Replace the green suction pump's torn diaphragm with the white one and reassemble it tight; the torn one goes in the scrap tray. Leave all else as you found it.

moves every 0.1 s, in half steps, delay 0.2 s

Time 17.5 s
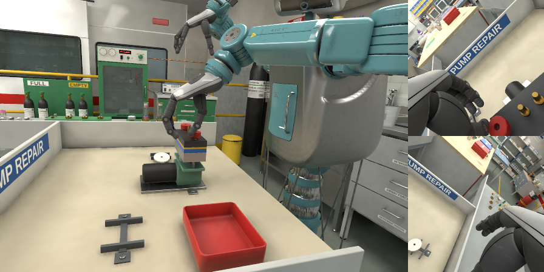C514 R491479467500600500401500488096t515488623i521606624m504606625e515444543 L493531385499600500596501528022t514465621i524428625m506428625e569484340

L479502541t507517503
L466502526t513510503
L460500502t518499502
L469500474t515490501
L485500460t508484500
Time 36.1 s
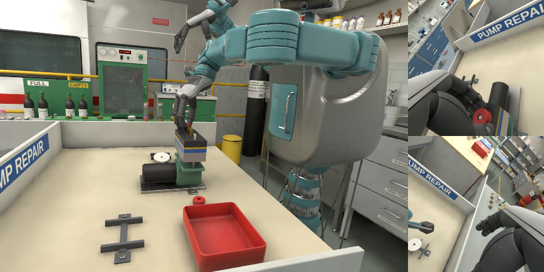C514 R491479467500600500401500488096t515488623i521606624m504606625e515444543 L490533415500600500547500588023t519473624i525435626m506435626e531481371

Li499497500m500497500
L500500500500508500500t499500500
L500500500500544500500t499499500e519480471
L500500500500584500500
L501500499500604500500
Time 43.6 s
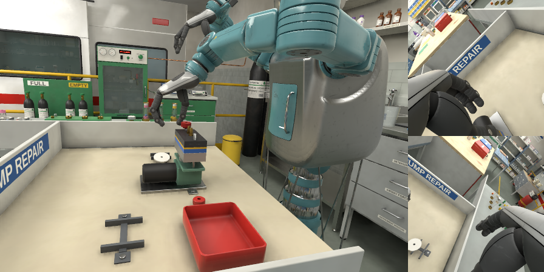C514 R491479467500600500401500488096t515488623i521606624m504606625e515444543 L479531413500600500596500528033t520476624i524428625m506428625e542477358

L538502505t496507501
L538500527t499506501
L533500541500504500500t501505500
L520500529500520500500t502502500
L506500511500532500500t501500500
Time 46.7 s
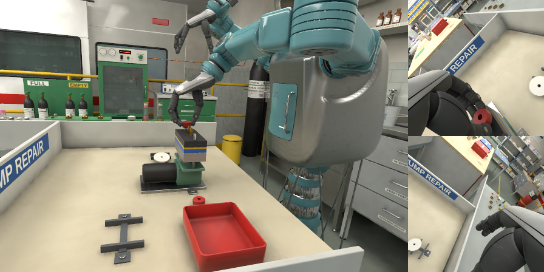C514 R491479467500600500401500488096t515488623i521606624m504606625e515444543 L490531415500600500597500524020t515471624i524436625m506436625e545477355

L501484501
L503470508
L510476536
L517496564500498500500e458490543
L519534569e453508552
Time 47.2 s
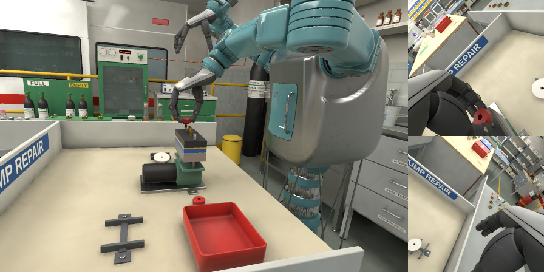C514 R491479467500600500401500488096t515488623i521606624m504606625e515444543 L490527416500600500597500526020t515471624i524436625m506436625e545475355

L515568557
L512590538
L507600525500498500500
L505602518e487556523
L505598518e490550523
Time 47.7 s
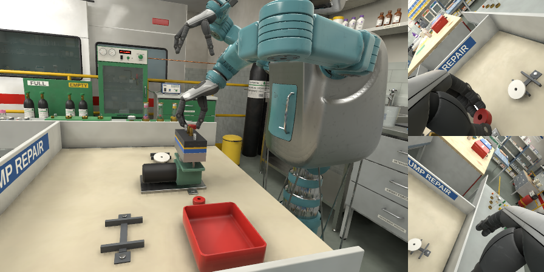C514 R491479467500600500401500488096t515488623i521606624m504606625e515444543 L494539431500600500596500527020t515471624i524436625m506436625e534480366

L503582514t500489497
L502568507
L503550503
L501534501
L500516500
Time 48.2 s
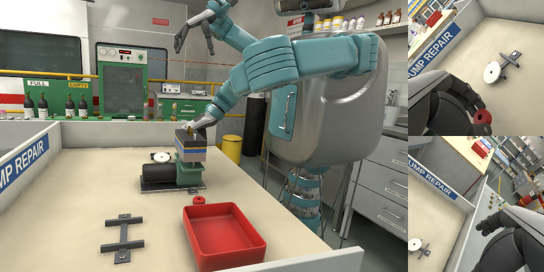C514 R491479467500600500401500488096t515488623i521606624m504606625e515444543 L494562435500600500596500528020t515471624i524436625m506436625e532494372

hold
hold
Lt500491498i500504499m500505498
Lt500497499i500501499m500502499
Lt500501500i500499500m500499500
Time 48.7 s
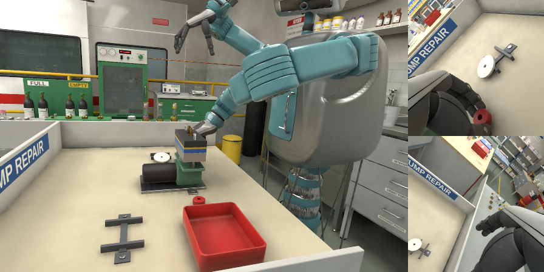C514 R491479467500600500401500488096t515488623i521606624m504606625e515444543 L495567435500600500596500528020t515471624i524436625m506436625e532497373

L500498500t500501500i500498500m500499500
Lt500501500i500498500m500498500
Lt500502500i500497500m500497500
Lt500506500i500495500m500494500
Lt500511500i500490500m500490500
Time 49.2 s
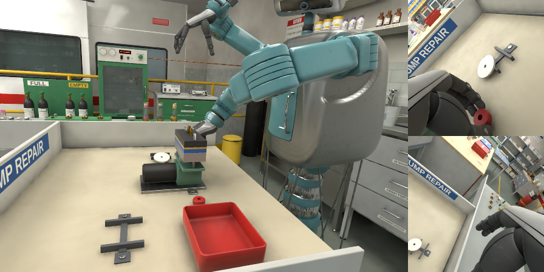C514 R491479467500600500401500488096t515488623i521606624m504606625e515444543 L495566435500600500596500528024t514473624i524433625m506433625e532497373

Lt501515500i500486500m500486500
Lt501517500i500483500m500484500
hold
Lt500507500
hold
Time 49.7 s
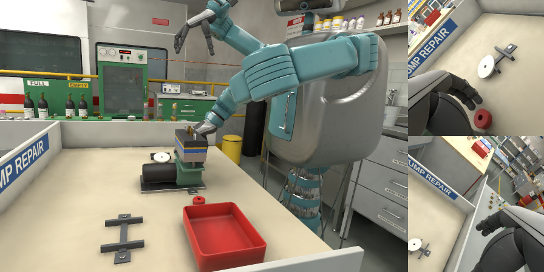C514 R491479467500600500401500488096t515488623i521606624m504606625e515444543 L495566435500600500596500528055t515488625i524418625m506418625e532497373

Lm500499500
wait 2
L500496500
L500482500
L500464500e497476494
L498442496e498462490
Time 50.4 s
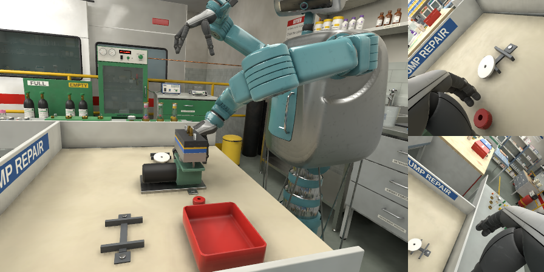C514 R491479467500600500401500488096t515488623i521606624m504606625e515444543 L495566435500600500596500528068t515495624i524412625m506412625e532497373

L498422490e502452483
L499408486e507446477
L501402482e512442475
L499398477e516442474
L499402472e521446471
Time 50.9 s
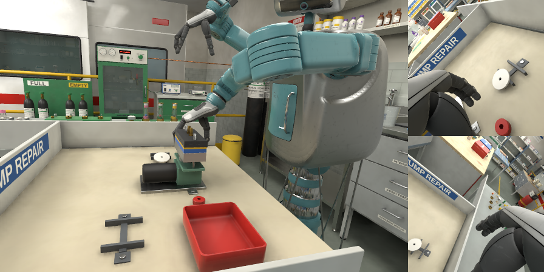C514 R491479467500600500401500488096t515488623i521606624m504606625e515444543 L494549433499600500596500528068t515495624i524412625m506412625e533487369

L496422451e536456457
L495444425
L494470405
L493494401
L494516418
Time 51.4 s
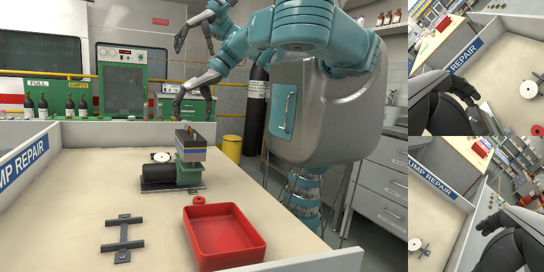C514 R491479468500600500401500488096t515488623i521606624m504606625e515444543 L494527421500600500596500528068t515495625i524412625m506412625e542474358

L496532442
L499544469
L500552489e504518498
L500556500e497516500
L500554503
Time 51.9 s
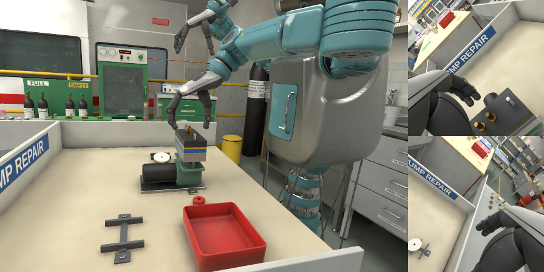C514 R491479467500600500401500488096t515488623i521606624m504606625e515444543 L493532403500600500596500527068t515495625i524412625m506412625e556478347

L500548500
L500536500
L500520500
hold
hold
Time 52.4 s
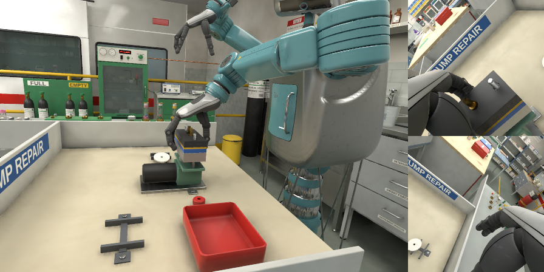C514 R491479467500600500401500488096t515488623i521606624m504606625e515444543 L493544403500600500596500528068t515495625i524412625m506412625e555483347

hold
Lt500495500i500505500m500505500
hold
Li500505500m500505500
Lt500496500i500505500m500505500
Lt500496500i500505500m500505500
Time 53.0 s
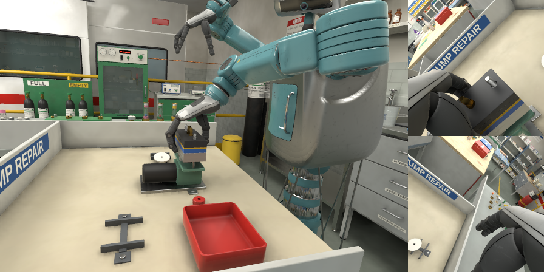C514 R491479467500600500401500488096t515488623i521606624m504606625e515444543 L493545403500600500596500528060t515491625i524416625m506416625e555484347

Lt500496500i500505500m500505500
Lt500501500i499500500m500501500
Lt501484498i499508499m500508498
Lt502466492i499516497m500516495
Lt504454485i498523495m499522493
Li498523495m499522493
Lt504454484i498525494m499525492
L500500500
hold
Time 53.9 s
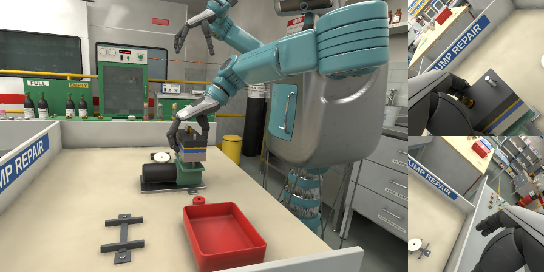C514 R491479467500600500401500488096t515488623i521606624m504606625e515444543 L493545403500600500596500528049t515485624i523421625m506421625e555484347

L500492500
L500476500
L499460501
L499448501
L500440500
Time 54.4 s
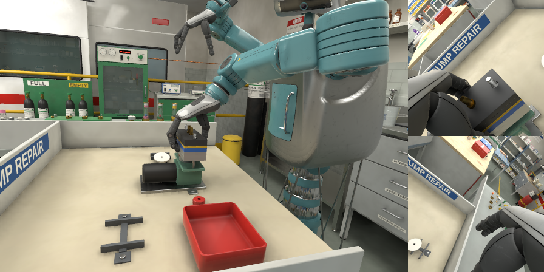C514 R491479467500600500401500488096t515488623i521606624m504606625e515444543 L493544403500600500596500528049t515486624i524421625m507421625e555483347

L500440500
L500444500
L500446500e503472500
L492454485e511478494
L483468460e523490486
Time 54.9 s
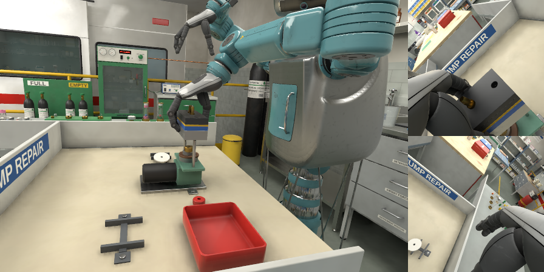C514 R491479467500600500401500488096t515488623i521606624m504606625e515444543 L493530403500600500596500528049t515486625i524421625m507421625e556478347

L472484433e533500482
L462490417e537504480
L461496410e535506483
L462496408e533502484
L462498408e522502491
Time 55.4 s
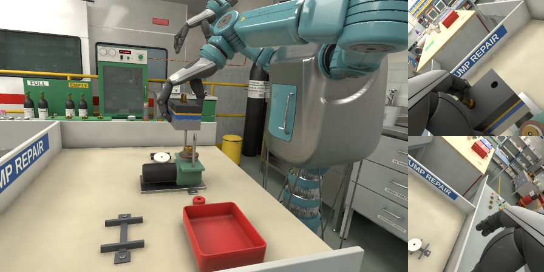C514 R491479467500600500401500488096t515488623i521606624m504606625e515444543 L487523388500600500596500528049t515486625i524421625m507421625e564476342

L461502410e514506494
L462518414e510508495
L465538422
L472558433
L476572446
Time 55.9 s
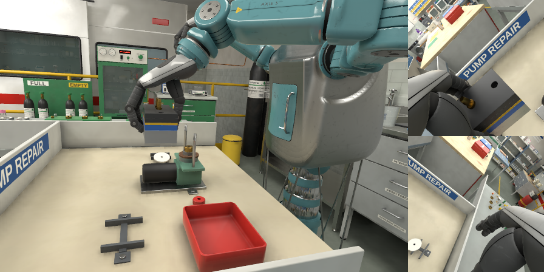C514 R491479467500600500401500488096t515488623i521606624m504606625e515444543 L478525366500600500596500528049t515486625i524421625m507421625e568477341

L480582454
L480584457
L481580458
L484572464e475522512
L489560474e479518511
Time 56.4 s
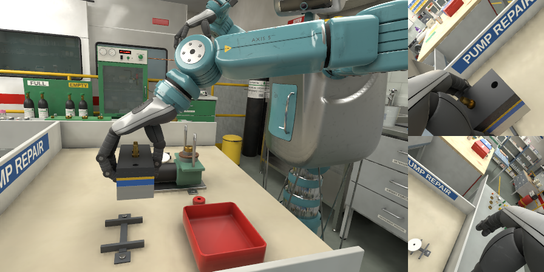C514 R491479467500600500401500488096t515488623i521606624m504606625e515444543 L471548349500600500596500528049t515486625i524422625m507421625e564485343

L492544488e483516509
L497534494
L500520500
L501512501
Lt505454483
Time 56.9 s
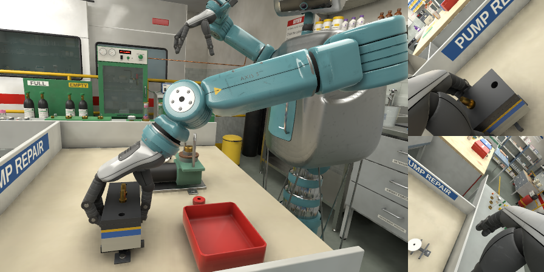C514 R491479467500600500401500488096t515488623i521606624m504606625e515444543 L468561344500600500596500527049t515486625i524422625m507421625e561489345

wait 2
L500502500t502475495i499513498m499513497
Lt499500500i500501500m500501500
Lt500501500i500499500m500499500
Lt500501500i500498500m500498500
L503502500t500501500i500498500m500498500
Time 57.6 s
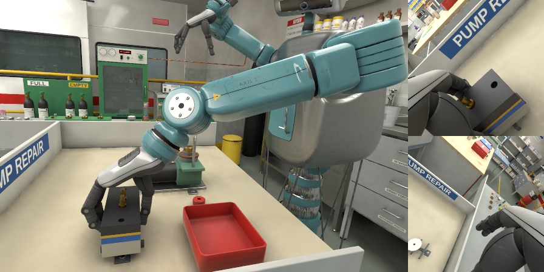C514 R491479467500600500401500488096t515488623i521606624m504606625e515444543 L468563344500600500596500528051t515487624i524421625m507421625e560490345

Lt500501500i500497500m500498500
Lt500508500i500491500m500492500
Li500490500m500490500
Lt501505500i500494500m500493500
Li499500500m500498500
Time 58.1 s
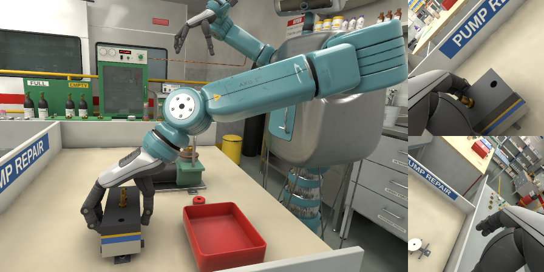C514 R491479467500600500401500488096t515488623i521606624m504606625e515444543 L469563344500600500596500528059t515491624i524416625m507417625e560490345

Lt500499500m500502500
L500498500t500499500i500502500
L500492500
L500480500
L500464500
L500448500
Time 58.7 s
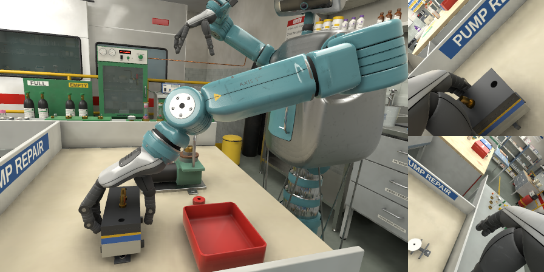C514 R491479467500600500401500488096t515488623i521606624m504606625e515444543 L469562344500600500596500528068t515495624i524412625m507412625e561489345

L500440500
L499438501
L500448500
L500462500
L500478500
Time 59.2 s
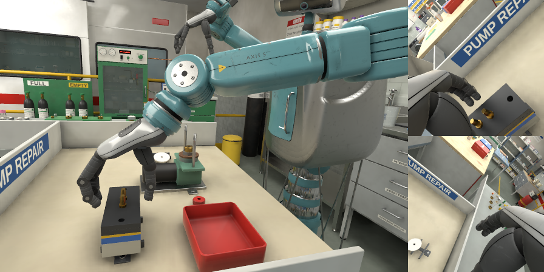C514 R491479467500600500401500488096t515488623i521606624m504606625e515444543 L469549344499600500596501528068t515495624i524412625m507412625e563485343

hold
hold
hold
L506492514500506500500t500495500i500506500m500506500
L514482532500512500500t500489500i500512500m500511500
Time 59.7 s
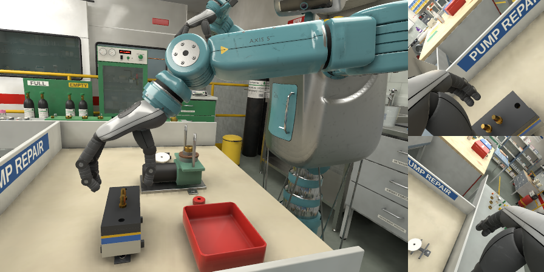C514 R491479467500600500401500488096t515488623i521606624m504606625e515444543 L469544344500600500596500528068t515495624i524412625m507412625e564484343

L522468550500518500500t500489500i500513500m500512500e519482491
L528458567500524500500t500489500i500511500m500512500
L535452578501530499500t500491500i500505500m500505500
L536450585501532499500t500497500i500503500m500504500
L538452589500534500500t500497500
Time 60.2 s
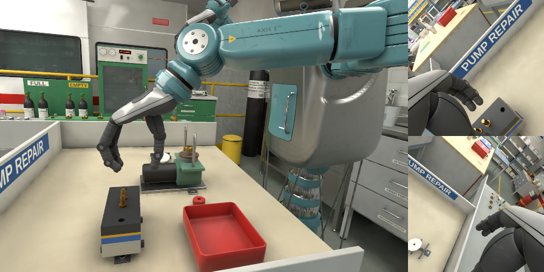C514 R491479467500600500401500488096t515488623i521606624m504606625e515444543 L473538354499600500599501515044t515484625i524425625m507424626e568481341

L539458593500534500500t500498499i500502500m500503499
L541472594501536499500t500490498i499506499m500506498
L542484596501536499500t500499500i500501500m499500500e494492503
L542494596501536499500m500498501e490488505
L541500594501536499500i500497501m500497501e487492505
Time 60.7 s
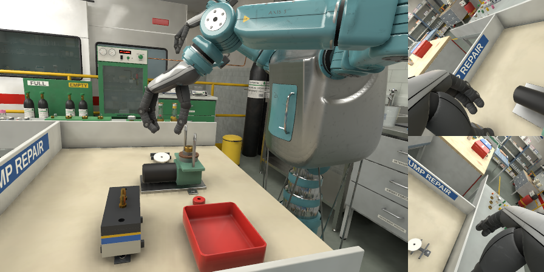C514 R491479467500600500401500488096t515488623i521606624m504606625e515444543 L484526381499600500598501481028t515474623i524431625m507431624e571478340

L536512585501532499500
L530524568501526499500i500499500
L519538539500516500500
L506550514
L500558503
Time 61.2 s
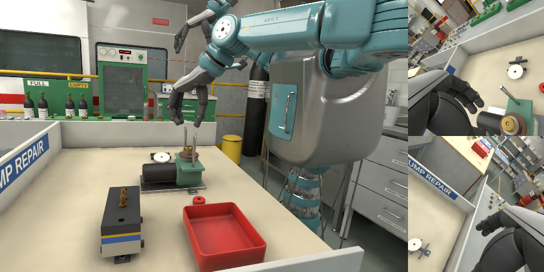C514 R491479467500600500401500488096t515488623i521606624m504606625e515444543 L492528401500600500590500456034t515477624i524429626m506429625e568478341

L500558500
L500550500
L499538499
L499520499
hold
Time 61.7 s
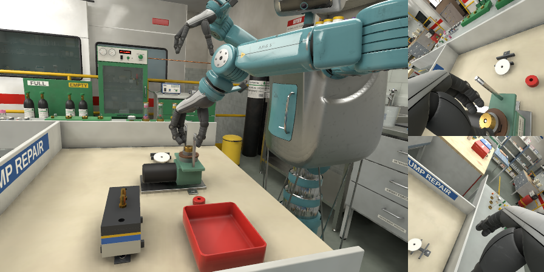C514 R491479467500600500401500488096t515488623i521606624m504606625e515444543 L493542403500600500588500453034t515477624i524429625m506429625e566483342

hold
Lt500497500i500503500m500503500
Lt500495500i500505500m500505500
Lt500495500i500505500m500505500
Lt500495500i500505500m500505500
Lt500496500i500505500m500505500
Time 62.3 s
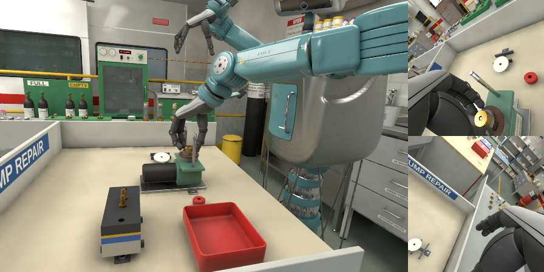C514 R491479467500600500401500488096t515488623i521606624m504606625e515444543 L493545403500600500588500453027t515474624i524432625m506432625e566484342

Lt500501500i500505500m500505500
L500500500i500505500m500505500
Lm500501500
Lt501487497i499505498m500505498
Lt502475492i498510496m499510495
Lt503467487i497515494m499515493
hold
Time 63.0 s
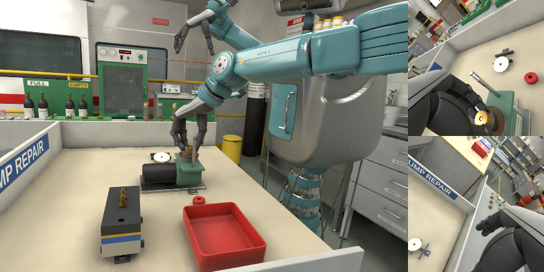C514 R491479467500600500401500488096t515488623i521606624m504606625e515444543 L493545403500600500588500453018t516471624i524439625m507439625e566484342

Li497516494m499515493
Lt502473490i498515495m499514494
L500500500500494500500t501479493i498511496m500511495
L501502499500462497500t501477492i498512496
L501502499500428497500t501478493i498511496
L501500499500406500500t502476491i498512495m499513494
L500500497499396501500t506473490i498512495m498516493
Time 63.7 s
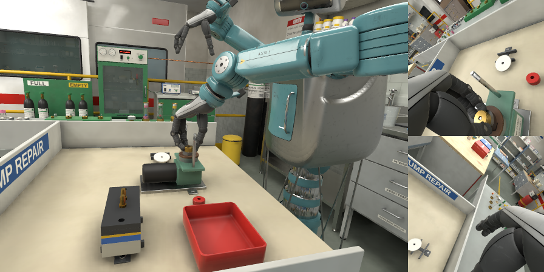C514 R491479467500600500401500488096t515488623i521606624m504606625e515444543 L493545403500600500593500463016t515470624i524440625m507438625e566484342

L500500497499392501500t507471488i497514495m498518492
L500500497500392500500t506470488e419514559
L501500499500392500500i497515494m500516492
L503500497499394499500e425496570
L504500498499424499500e447484552
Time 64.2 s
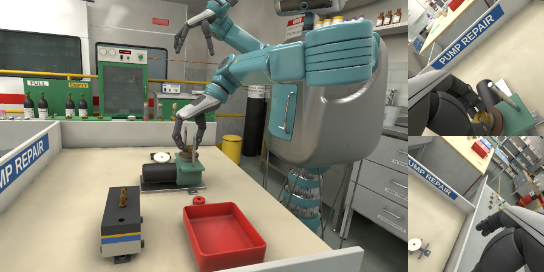C514 R491479467500600500401500488096t515488623i521606624m504606625e515444543 L493545403500600501586499552015t515469624i524440625m505439625e550489351

L503500500497466500500
hold
hold
L500500500500500500500
hold
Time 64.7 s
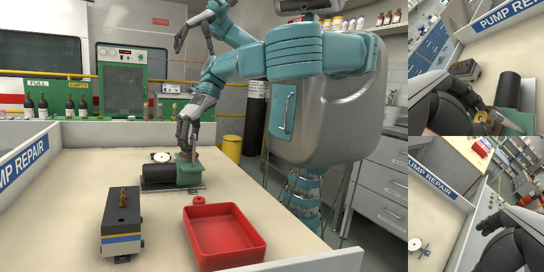C514 R491479467500600500401500488096t515488623i521606624m504606625e515444543 L493545403500600500546500589015t515470624i524440625m506439625e539488362

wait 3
Lt502484495i498507498m500508497
Lt500501500i500501500m500501500
Li500499500m500499500
Lt500501500i500499500m500499500
Lt500501500i500498500m500498500
Lt500502500i500498500m500498500
Lt500508499i500490499m500491499
Lt500506500i500491500m500493500
Lt500504500m500495500
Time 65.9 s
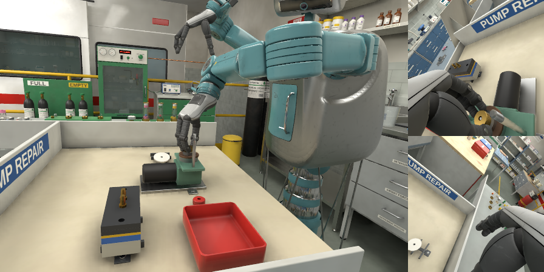C514 R491479467500600500401500488096t515488623i521606624m504606625e515444543 L493545403500600500546500589022t515473624i524437626m506435626e539488362

Li500498500
L500500500500524500500t501499500e511478485
L501500499501568499500e538462456
L504500498501598499500
L504500498500608500500
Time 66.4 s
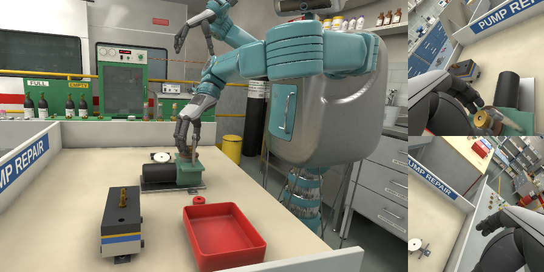C514 R491479467500600500401500488096t515488623i521606624m504606625e515444543 L493545403500600500552500586035t515478624i524429625m507429625e539486361

L489498503500586500500
L468500514501544501500
L455500513501512501500
L458500502
L467500486t500496500
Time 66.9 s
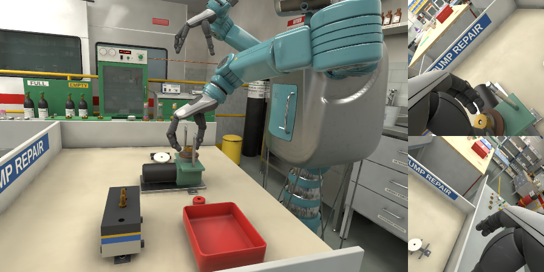C514 R491479467500600500401500488096t515488623i521606624m504606625e515444543 L491545404500600500596500528034t515478624i524429625m507429625e552482349

L479500470t498494500
L495500461
L512502457t492493499
L527502468
L538504488t487504500
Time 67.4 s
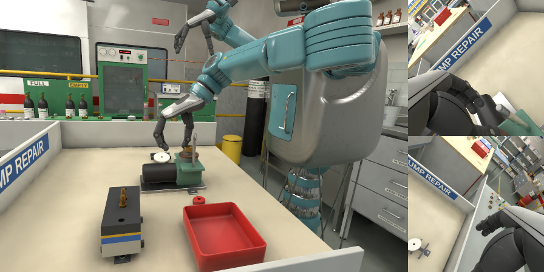C514 R491479468500600500401500488096t515488623i521606624m504606625e515444543 L484544402500600501596500527033t525477625i524429625m507429625e552483350

L534504510t491508501
L524504527t495510501
L506502535t499508501
L487500535t503506501
L474500525t507503501
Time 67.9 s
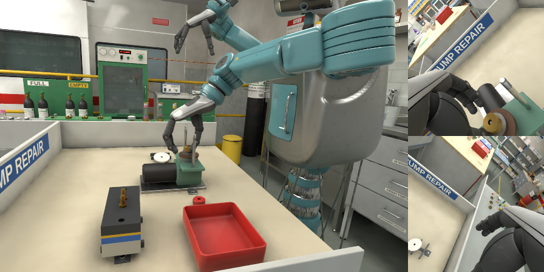C514 R491479467500600500401500488096t515488623i521606624m504606625e515444543 L491545400500600500596500528031t508475624i524429625m507429625e556483347

L465500509t510498500e478492515
L467498489t509493500
L476498470t506489499
L491498459t501487499
L509500457t496486499
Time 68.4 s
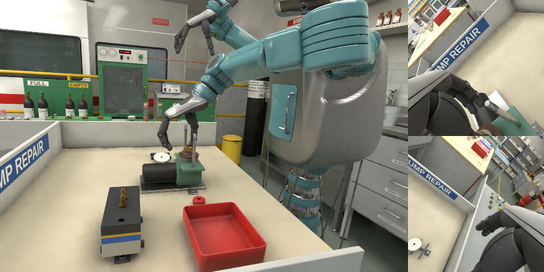C514 R491479468500600500401500488096t515488623i521606624m504606625e515445543 L485545405500600500596499527044t516488625i524429625m507429625e550483351

L525502466t490491499
L537502483t487499500
L536504506t488506501
L524504527t492511502
L509504538t496514503
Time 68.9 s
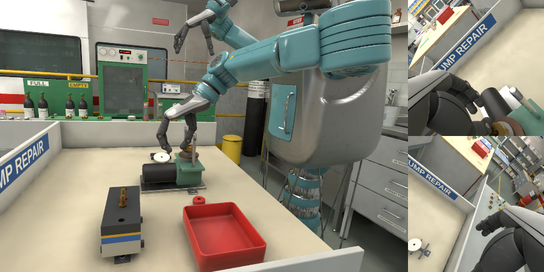C514 R491479467500600500401500488096t515488623i521606624m504606625e515445543 L488544397499600500596501528020t516464621i524429625m507429625e556483346

L492502539t502515503
L477500531t508512503
L465500514t513504502
L466500490t514496501
L475500471t511490500e507492495
